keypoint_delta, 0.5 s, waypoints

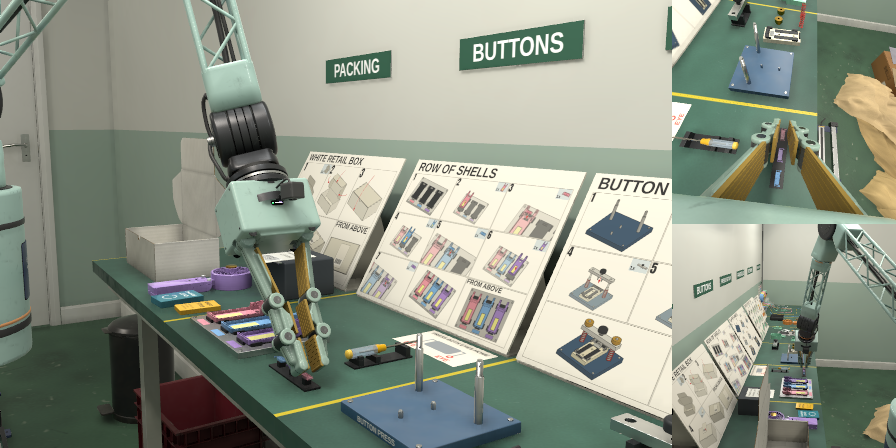R -39 298 863, 29 83 -48, -86 0 -51, 16. Camera 1142, 0 15 99, 100 0 0

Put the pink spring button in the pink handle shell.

R500504500486500492514500508
